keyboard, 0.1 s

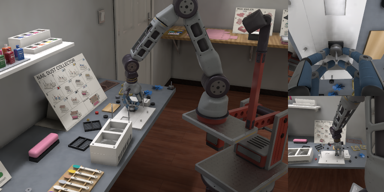R -57 712 1496, 4 99 17, -95 -2 32, 29, tips 18 -22 147, 18 23 147, -18 12 144, -18 -10 144. Base. Camera 1530, 0 40 92, 100 0 0

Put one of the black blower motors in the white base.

> f2 x15 index 0 1 1
